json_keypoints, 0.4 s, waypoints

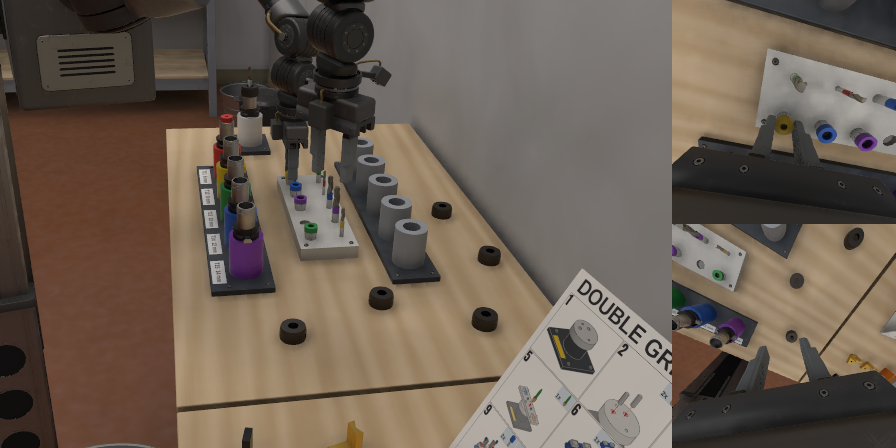R 381 -226 262, 0 0 -100, 49 -87 0, 43. L 484 206 57, 0 0 -100, -20 -98 0, 24. Base. Camera -64 -1193 738, 38 80 -47, 92 -40 6
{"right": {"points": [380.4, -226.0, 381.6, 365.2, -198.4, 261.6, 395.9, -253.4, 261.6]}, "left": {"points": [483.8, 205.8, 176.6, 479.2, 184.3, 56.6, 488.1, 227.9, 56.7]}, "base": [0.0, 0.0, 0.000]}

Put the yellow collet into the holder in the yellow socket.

{"right": {"points": [380.4, -226.0, 381.6, 365.1, -198.4, 261.6, 395.9, -253.4, 261.6]}, "left": {"points": [471.5, 206.5, 230.3, 469.2, 196.8, 110.3, 473.2, 216.7, 110.4]}}
